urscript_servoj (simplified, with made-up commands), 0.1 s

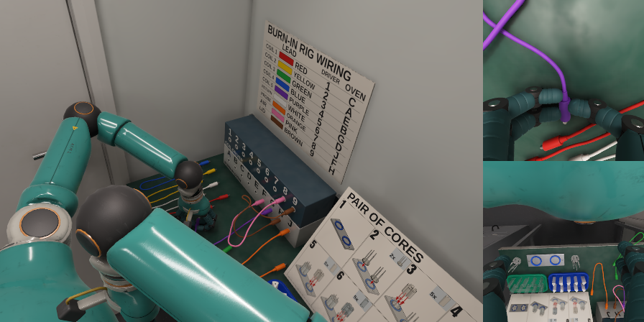R joints 155 56 -55 124 146 -98 26, 197 -63 326, 1 0 -100, 0 100 0, 126, tips 0 -75 146, 12 74 147, -12 74 147. L joints 106 91 -87 124 84 -72 16, 457 310 1, 12 6 -99, -73 68 -4, 5, tips 0 13 129, 12 -9 130, -12 -9 131. Torso joints 369. Base. Camera 169 -317 840, 43 63 -64, 85 -52 6
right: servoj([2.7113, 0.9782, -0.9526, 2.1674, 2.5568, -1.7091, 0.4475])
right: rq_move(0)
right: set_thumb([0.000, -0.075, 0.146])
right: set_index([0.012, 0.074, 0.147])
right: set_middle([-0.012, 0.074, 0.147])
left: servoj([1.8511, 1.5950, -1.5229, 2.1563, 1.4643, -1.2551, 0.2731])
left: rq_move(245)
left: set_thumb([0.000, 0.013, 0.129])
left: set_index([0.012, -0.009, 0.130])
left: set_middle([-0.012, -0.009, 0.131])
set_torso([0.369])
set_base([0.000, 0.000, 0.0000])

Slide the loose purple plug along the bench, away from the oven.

left: servoj([1.8507, 1.5945, -1.5230, 2.1556, 1.4633, -1.2544, 0.2730])
left: rq_move(226)
left: set_thumb([0.000, 0.018, 0.130])
left: set_index([0.012, -0.016, 0.130])
left: set_middle([-0.012, -0.016, 0.131])
